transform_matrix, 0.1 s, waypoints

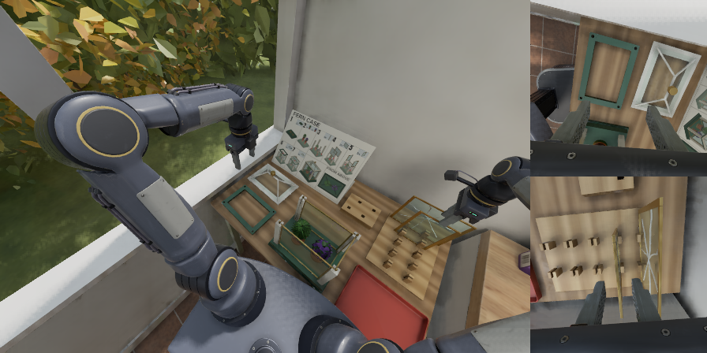R 556 -359 201, -2 0 -100, 97 -25 -2, 32. L 403 317 285, 0 0 -100, 99 -12 0, 68. Base. Camera 41 36 739, 56 31 -77, 48 -88 0
right matrix: 0.253 0.967 -0.019 0.556 0.967 -0.253 0.005 -0.359 0.000 -0.020 -1.000 0.201; gripper: 0.032
left matrix: 0.118 0.993 0.004 0.403 0.993 -0.118 -0.001 0.317 -0.001 0.004 -1.000 0.285; gripper: 0.068
base: 0.000 0.000 0.000

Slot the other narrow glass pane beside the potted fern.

right matrix: 0.257 0.966 -0.015 0.556 0.967 -0.256 0.004 -0.359 0.000 -0.016 -1.000 0.197
left matrix: 0.118 0.993 0.003 0.402 0.993 -0.118 -0.002 0.318 -0.001 0.003 -1.000 0.285
base: 0.000 0.000 0.001
